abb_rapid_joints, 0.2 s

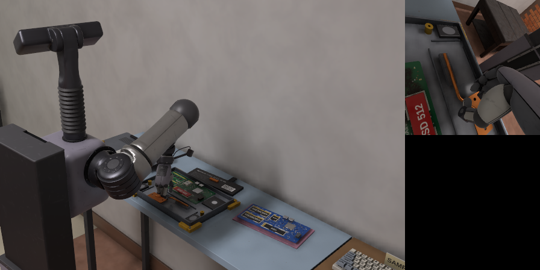R joints 115 3 41 91 136 71 36, 415 -18 35, 24 -3 -97, -90 -39 -21, 7, tips 15 25 91, 15 54 92, 6 36 62, -8 34 55. Torso joints 742. Base. Camera -699 -1060 991, 70 57 -43, 64 -77 3
MoveAbsJ [114.9,2.8,40.9,91.3,135.7,70.6,36.4], vmax, fine, tool0;
g_MoveTo 7.4;
Set_thumb [14.5,25.2,90.9];
Set_index [14.7,54.1,91.7];
Set_middle [5.6,36.4,61.8];
Set_ring [-8.1,33.7,55.1];
Set_torso [741.6];
Set_base [0.0,0.0,0.0];

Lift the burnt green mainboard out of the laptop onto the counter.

MoveAbsJ [115.2,2.8,41.1,90.9,135.6,71.5,35.5], vmax, fine, tool0;
g_MoveTo 9.9;
Set_thumb [14.1,20.7,90.9];
Set_index [14.2,58.1,91.6];
Set_middle [5.6,36.5,62.0];
Set_ring [-8.1,33.5,55.3];
